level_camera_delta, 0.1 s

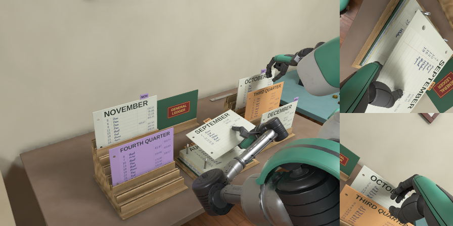R 445 452 1159, -20 94 28, -53 -34 77, 12, tips 14 33 125, 23 61 126, 6 60 126, -10 40 66, -22 39 59. L 264 603 967, -36 4 93, 6 -100 7, 0, tips 16 -41 123, 20 -55 126, 4 -52 125, -12 -50 120, -27 -49 109. Base. Camera 738, 1 48 88, 100 -2 0

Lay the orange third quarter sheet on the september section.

R500500500500500500499t500500500r500500500l500500499 L500500500500500500501t497475488i499522489m500507496r500501499l500500500 B500500500
